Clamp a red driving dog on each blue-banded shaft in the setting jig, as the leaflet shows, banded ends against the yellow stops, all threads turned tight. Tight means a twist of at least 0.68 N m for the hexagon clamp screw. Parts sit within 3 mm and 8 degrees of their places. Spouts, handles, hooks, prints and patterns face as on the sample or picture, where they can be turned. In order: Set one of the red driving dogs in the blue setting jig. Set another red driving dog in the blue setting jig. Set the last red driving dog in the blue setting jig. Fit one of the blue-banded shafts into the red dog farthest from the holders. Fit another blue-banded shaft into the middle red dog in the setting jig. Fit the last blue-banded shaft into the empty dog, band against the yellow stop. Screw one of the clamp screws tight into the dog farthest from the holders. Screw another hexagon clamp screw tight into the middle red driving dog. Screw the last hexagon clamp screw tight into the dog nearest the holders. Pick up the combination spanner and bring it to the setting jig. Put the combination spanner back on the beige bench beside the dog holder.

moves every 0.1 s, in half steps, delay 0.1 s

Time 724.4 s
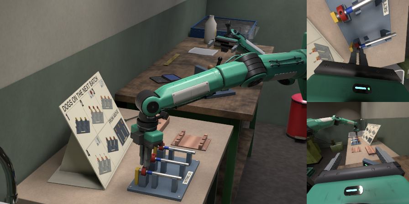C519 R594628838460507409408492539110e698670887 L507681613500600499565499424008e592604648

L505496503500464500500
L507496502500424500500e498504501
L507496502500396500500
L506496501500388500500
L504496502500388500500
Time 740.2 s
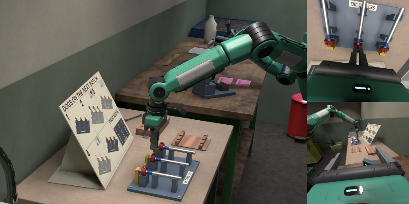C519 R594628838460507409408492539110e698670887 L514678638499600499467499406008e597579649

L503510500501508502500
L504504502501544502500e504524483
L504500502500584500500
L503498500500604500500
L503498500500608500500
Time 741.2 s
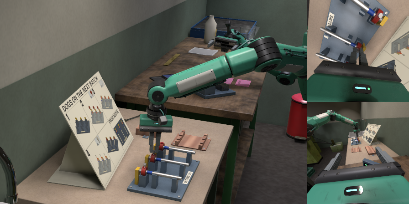C519 R594628838460507409408492539110e698670887 L515681638499600500400500506008e601589641

L503496500500608500500
L504496502500606503500
L504496502500608503500
L503496500500608503500
L503496500498608501500
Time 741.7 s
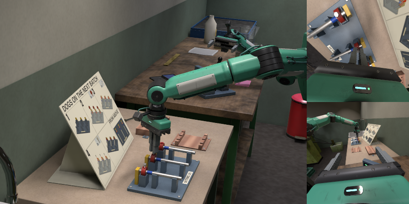C519 R594628838460507409408492539110e698670887 L514681638500600500450500587008e603594638

L503496500498608501500
L503496500500608503500
L503496500501608502500
L503496500500608503500
L503496500500608503500
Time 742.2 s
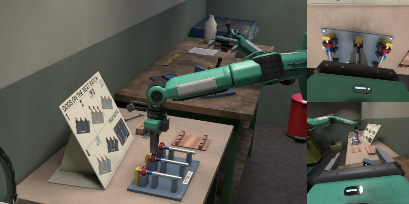C519 R594628838460507409408492539110e698670887 L514681638500600500545500589008e604599636

L503496500500608503500
L503498500500608503500
L503496500500608503500
L503496500500608503500
L503498500500608503500
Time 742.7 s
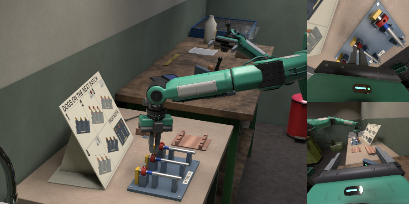C519 R594628838460507409408492539110e698670887 L514681638500600500599500512008e605603635

L503498500500608503500
L503498500500608503500
L503496500500608503500
L503496500500600503500
L503496500500566503500
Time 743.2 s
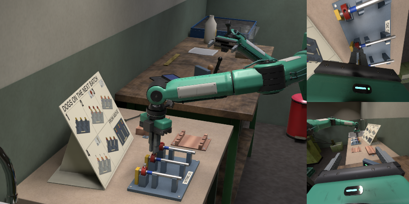C519 R594628838460507409408492539110e698670887 L515681638500600500564500424008e606606634

L503496500500528503513
L503496500500500503500
L503498500500480503500
L506498501500444500500
L507496502500410500500
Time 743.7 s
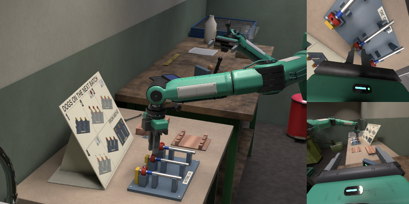C519 R594628838460507409408492539110e698670887 L514681638500600500544500410021e606606634

L508498501502394499500
L507494499501392502500
L507496499500392500500
L506494501500392500500e494488505
L508498501502390499500
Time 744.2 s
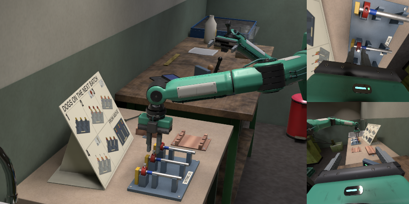C519 R594628838460507409408492539110e698670887 L514681638500600500598500480021e606605634

L506496501501390502500
L507496499500392500500
L507496499500392500500
L507496502500392500500
L507496502500392500500
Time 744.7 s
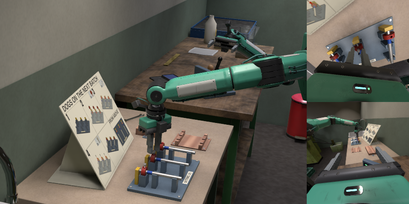C519 R594628838460507409408492539110e698670887 L514681638500600500570500571021e605601636

L506496501500392500500
L506496501501390502500
L506496501501390502500
L506496501502392499500
L506496501502392499500
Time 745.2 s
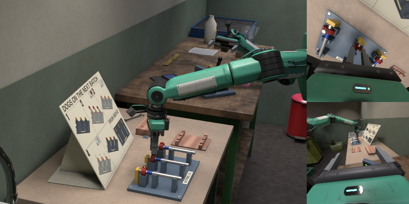C519 R594628838460507409408492539110e698670887 L514681638499600500478500598021e604596637

L506496501500392500500
L506496501500392500500
L506496501502392499500
L504496502502390499500
L506496501500390500500e490482513
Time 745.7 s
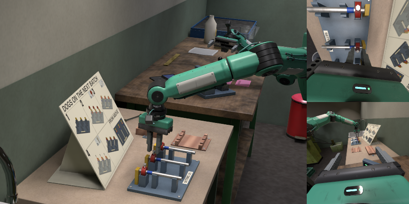C519 R594628838460507409408492539110e698670887 L514681638500600500407499536021e602591640

L506496501500392500500
L504496502500392500500
L504498502502392499500
L504496502502400499500
L504496499500436500500
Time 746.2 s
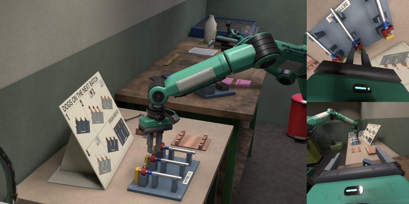C519 R594628838460507409408492539110e698670887 L514681639499600500419500441021e599585644

L504496499500474500500
L504496502500496500500
L503496500
L503496500500502500486
hold
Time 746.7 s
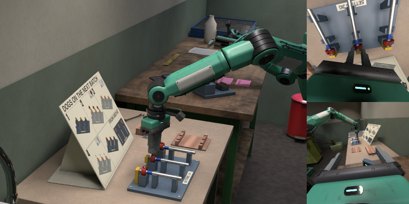C519 R594628838460507409408492539110e698670887 L514681638500600500440500420021e598583646

hold
hold
L506496501500506500500
L506496501500544500497
L504496502498586501500
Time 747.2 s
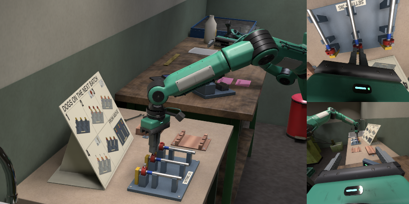C519 R594628838460507409408492539110e698670887 L514681638500600500438500422009e598584646

L503496500500606503500
L504496499498608501500
L504496499498608501500
L503498500498610501500
L503498500500610500500
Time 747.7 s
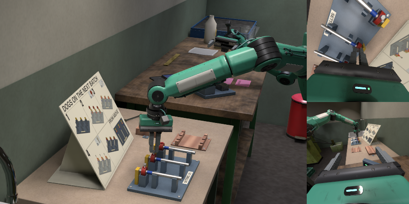C519 R594628838460507409408492539110e698670887 L514681639500600500400500499008e601589641

L503496500498610501500
L503496500500610503500
L503496500500610503500
L503496500500610503500
L502496499500610503500
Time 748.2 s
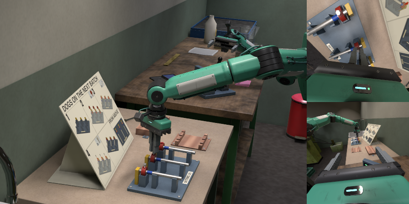C519 R594628838460507409408492539110e698670887 L515681639500600500446500584008e603595638

L502496499500610503500
L503496500498610504500
L503496500498608504500
L501496502500608503500
L501496502500610503500
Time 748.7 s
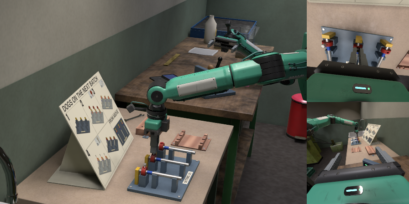C519 R594628838460507409408492539110e698670887 L515681638500600500541500591008e604599636

L501496502500610503500
L501496502500610503500
L501496502500610503500
L503496500500610503500
L503496500501610504500
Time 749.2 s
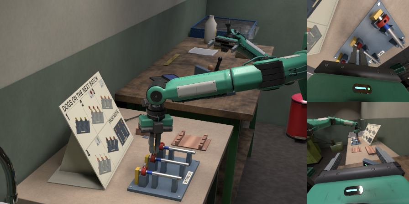C519 R594628838460507409408492539110e698670887 L515681638501600499599499514008e605603635

L503496500501610502500
L503496503500610503500
L503496500500608503500
L504494502500602503500
L504496502501568502500
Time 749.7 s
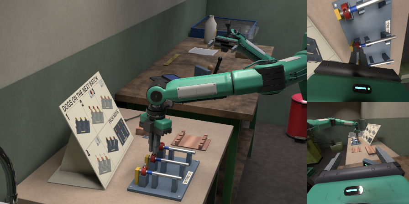C519 R594628838460507409408492539110e698670887 L514681638500600500565500424008e606606634

L504496502501528502513
L504496502500500503500
L506496501498480501500
L506494501500442500500
L507498499503408500500e498498501
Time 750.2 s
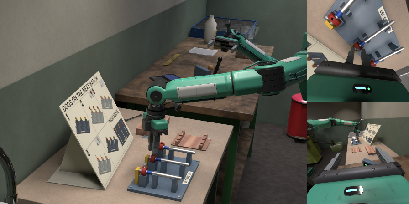C519 R594628838460507409408492539110e698670887 L514681639500600499544500410021e606607634

L507496499501390502500
L507496499500388500500
L507496502502388499500
L508498501502388499500
L507496499500386500500
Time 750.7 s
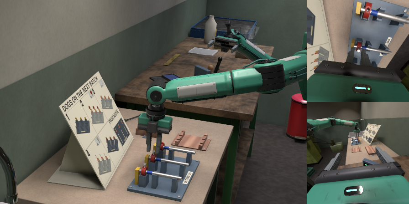C519 R594628838460507409408492539110e698670887 L514681639500600500599500483021e605605634

L506494501500386500500
L507496502500388500500
L508496501500388500500
L507496499500388500500
L506496501500388500500
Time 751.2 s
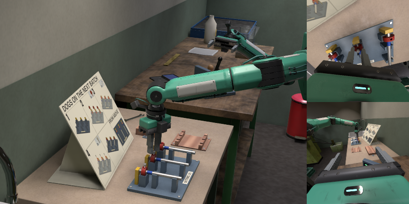C519 R594628838460507409408492539110e698670887 L514681639500600500565500576021e605602635

L507498502500386500500
L506496501501386502500
L506494501501388502500
L506496501502388499500
L506498501502388499500
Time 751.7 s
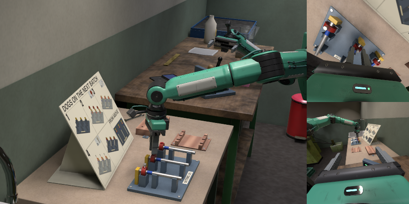C519 R594628838460507409408492539110e698670887 L514681638499600500468500595021e604597637

L506496501500388500500
L506494501500388500500
L507496502500394500500
L506498501500432500500
hold
